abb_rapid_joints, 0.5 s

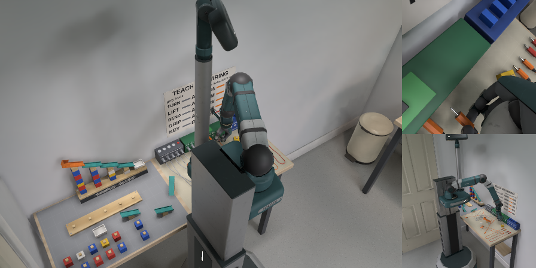R joints -64 71 84 23 65, 259 487 36, -59 4 -81, 81 0 -59, 0, tips 17 36 105, 19 56 107, 6 44 63. Torso joints 796. Base. Camera -558 -559 1449, 39 58 -71, 84 -55 1
MoveAbsJ [-63.8,70.7,84.4,22.9,65.0], vmax, fine, tool0;
g_MoveTo 0.0;
Set_thumb [16.5,36.2,105.1];
Set_index [19.2,55.6,107.2];
Set_middle [6.3,44.5,62.6];
Set_torso [795.8];
Set_base [0.0,0.0,0.0];

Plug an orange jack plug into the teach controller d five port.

MoveAbsJ [-64.5,72.9,80.1,24.2,63.2], vmax, fine, tool0;
Set_thumb [19.5,50.6,97.3];
Set_index [21.7,40.8,98.1];
Set_middle [6.3,44.0,63.3];
Set_base [0.2,0.0,0.0];
